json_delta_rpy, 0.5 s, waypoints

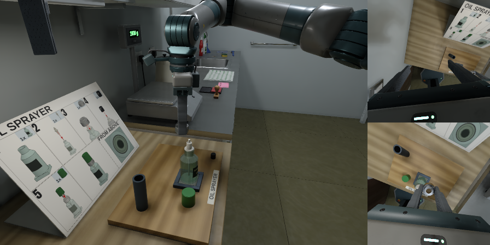R 482 -342 192, 0 0 -100, -12 -99 0, 38. L 691 -18 452, 0 0 -100, 0 -100 0, 128. Camera 567 211 481, -14 -89 -44, -99 16 0

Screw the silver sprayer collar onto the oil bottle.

{"right": {"position": {"x": -14.0, "y": 40.6, "z": 8.7}, "rotation": {"roll": 0.1, "pitch": 0.3, "yaw": 14.1}, "grip": 0.21}, "left": {"position": {"x": 0.2, "y": 0.3, "z": 0.0}, "rotation": {"roll": -0.1, "pitch": -0.1, "yaw": 0.0}}}
